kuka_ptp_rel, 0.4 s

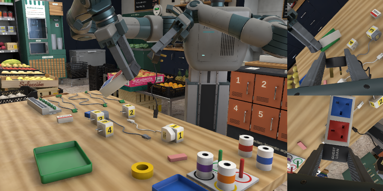R joints 89 56 -75 84 -63 107 138, 573 -363 246, -27 38 -88, -92 15 35, 55. L joints 82 -11 -75 122 -141 93 35, 429 -299 294, 51 -63 -59, -85 -25 -47, 47. Torso joints 711. Camera 1394 -271 364, -97 -6 -23, -6 100 0

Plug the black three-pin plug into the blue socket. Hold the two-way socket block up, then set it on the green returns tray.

R: PTP_REL {A1 -0.07, A2 -3.73, A3 2.20, A4 -4.03, A5 10.30, A6 -5.14, A7 12.30}
R: GRIP(45.3)
L: PTP_REL {A1 2.84, A2 0.76, A3 0.60, A4 -1.34, A5 -0.82, A6 -3.52, A7 -4.34}
L: GRIP(37.0)
